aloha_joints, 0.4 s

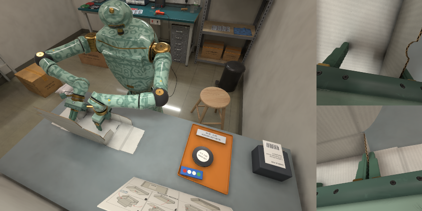R joints 107 35 -108 119 57 -92 127, 605 -124 854, 79 -1 -61, -1 -100 0, 3. L joints 95 22 -82 93 117 -102 11, 529 33 817, -3 -18 -98, -100 1 3, 87. Torso joints 185. Base. Camera 886 516 1534, -61 -25 -75, -34 94 -3
[1.651, 0.382, -1.439, 1.624, 2.034, -1.780, 0.193, 0.79, 1.872, 0.604, -1.877, 2.074, 0.987, -1.609, 2.215, 0.03, 0.185, 0.000, 0.000, 0.000]

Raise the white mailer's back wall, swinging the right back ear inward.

[1.633, 0.366, -1.443, 1.572, 2.059, -1.785, 0.160, 0.80, 1.826, 0.596, -1.894, 2.038, 0.924, -1.579, 2.213, 0.04, 0.184, 0.000, 0.000, 0.000]
